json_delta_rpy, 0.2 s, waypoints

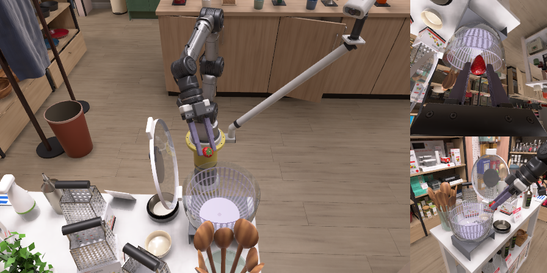R 342 -1 249, 59 26 -77, -45 89 -5, 32. Camera 915 -9 828, -74 1 -68, 1 100 0

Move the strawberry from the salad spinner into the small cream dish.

{"arm": {"position": {"x": -17.6, "y": -45.3, "z": -14.4}, "rotation": {"roll": 8.7, "pitch": 1.5, "yaw": -7.2}, "grip": 0.39}}
